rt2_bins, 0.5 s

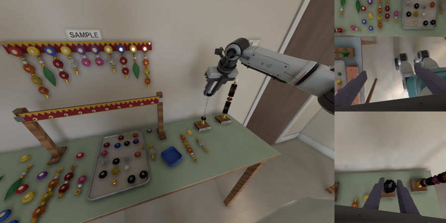R 578 -506 254, 47 -17 -86, -34 -94 0, 34. L 260 267 378, 0 0 -100, 0 -100 0, 128. Head -26 33. Camera 150 -38 512, 75 -36 -55, -43 -90 0

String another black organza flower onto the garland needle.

0 128 128 49 128 128 128 192 128 128 128 128 128 128 0 128 128
